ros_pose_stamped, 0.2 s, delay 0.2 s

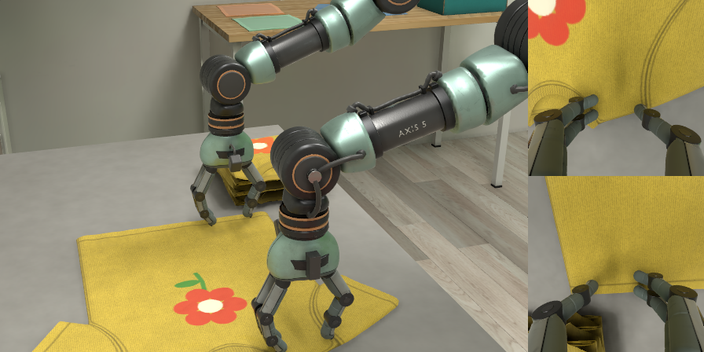R 556 -188 827, 0 0 -100, 100 2 0, 49, tips 0 -34 146, 12 32 147, -12 32 147. L 547 190 826, 0 0 -100, -100 -2 0, 49, tips 0 34 145, 12 -32 147, -12 -32 147. Base. Camera 803 951 1379, -24 -89 -39, -96 27 -1
right_pose: {position: {x: 0.5562, y: -0.1881, z: 0.8269}, orientation: {x: 0.701, y: 0.713, z: 0.002, w: 0.000}}
right_gripper: {position: 0.0487}
right_thumb: {thumb_x: 0.0000, thumb_y: -0.0335, thumb_z: 0.1456}
right_index: {index_x: 0.0115, index_y: 0.0323, index_z: 0.1468}
right_middle: {middle_x: -0.0115, middle_y: 0.0323, middle_z: 0.1468}
left_pose: {position: {x: 0.5468, y: 0.1902, z: 0.8261}, orientation: {x: 0.713, y: -0.701, z: 0.000, w: 0.000}}
left_gripper: {position: 0.0494}
left_thumb: {thumb_x: 0.0000, thumb_y: 0.0341, thumb_z: 0.1454}
left_index: {index_x: 0.0115, index_y: -0.0324, index_z: 0.1466}
left_middle: {middle_x: -0.0115, middle_y: -0.0324, middle_z: 0.1466}
base: {forward: 0.0000, left: 0.0000, turn_left: 0.000}

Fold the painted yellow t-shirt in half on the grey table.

right_pose: {position: {x: 0.5562, y: -0.1884, z: 0.8224}, orientation: {x: 0.702, y: 0.713, z: 0.002, w: 0.001}}
right_gripper: {position: 0.0488}
right_thumb: {thumb_x: 0.0000, thumb_y: -0.0335, thumb_z: 0.1457}
right_index: {index_x: 0.0115, index_y: 0.0326, index_z: 0.1469}
right_middle: {middle_x: -0.0115, middle_y: 0.0326, middle_z: 0.1469}
left_pose: {position: {x: 0.5477, y: 0.1903, z: 0.8219}, orientation: {x: 0.713, y: -0.701, z: 0.000, w: 0.000}}
left_gripper: {position: 0.0493}
left_thumb: {thumb_x: 0.0000, thumb_y: 0.0339, thumb_z: 0.1459}
left_index: {index_x: 0.0115, index_y: -0.0326, index_z: 0.1470}
left_middle: {middle_x: -0.0115, middle_y: -0.0326, middle_z: 0.1470}
base: {forward: 0.0000, left: 0.0001, turn_left: 0.000}
